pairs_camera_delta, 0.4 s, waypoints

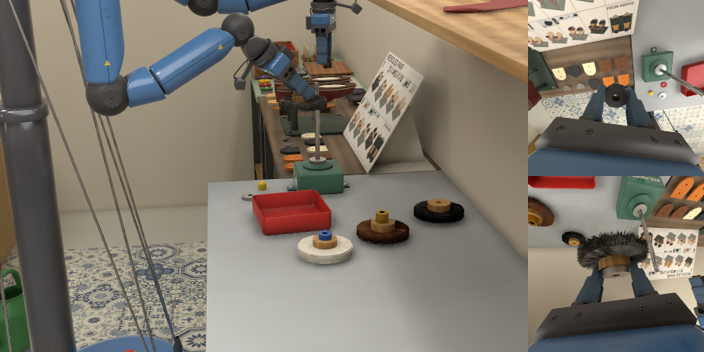R 92 -202 1850, 68 56 48, -39 -28 88, 47. L 164 -322 2122, 3 95 32, -28 31 -91, 38. Base. Camera 682, -4 -95 -32

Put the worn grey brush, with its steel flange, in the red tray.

R: position x=-26 y=+156 z=-44 rotation rx=+0.6 ry=+15.2 rz=+5.2 grip=-10 | L: position x=+0 y=+0 z=+0 grip=-9 | base forward=+0 left=+0 turn_left=+0.0
